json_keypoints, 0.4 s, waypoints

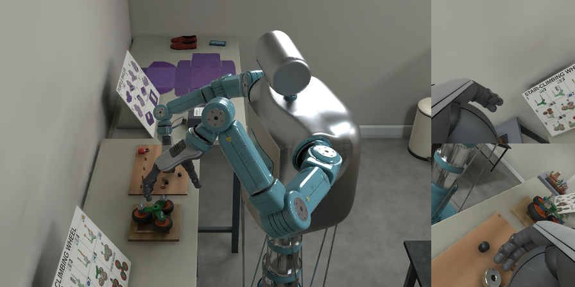R 305 -485 26, 0 0 -100, 17 98 0, 34, tips 15 22 124, 24 71 126, 7 71 125. L 464 328 592, 0 0 -100, -100 0 0, 96, tips 15 12 123, 21 -106 124, 4 -106 125. Base. Camera 668 1327 1437, -24 -78 -58, -96 29 0
{"right": {"points": [305.7, -485.4, 145.8, 300.7, -511.5, 25.7, 310.2, -458.3, 25.9], "thumb": [15.0, 22.1, 124.3], "index": [24.3, 71.3, 125.6], "middle": [6.5, 71.1, 125.4]}, "left": {"points": [464.2, 327.7, 712.4, 406.2, 327.6, 592.4, 522.2, 327.6, 592.4], "thumb": [15.2, 12.0, 123.1], "index": [21.2, -105.7, 124.2], "middle": [4.1, -106.2, 125.3]}, "base": [0.0, 0.0, 0.000]}

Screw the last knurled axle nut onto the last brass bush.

{"right": {"points": [305.0, -485.4, 135.6, 300.2, -511.9, 15.6, 309.7, -458.3, 15.7], "thumb": [15.2, 22.1, 124.3], "middle": [6.5, 71.2, 125.4]}, "left": {"points": [464.1, 327.8, 712.5, 406.1, 327.7, 592.5, 522.1, 327.8, 592.5]}, "base": [0.0, -0.1, 0.000]}
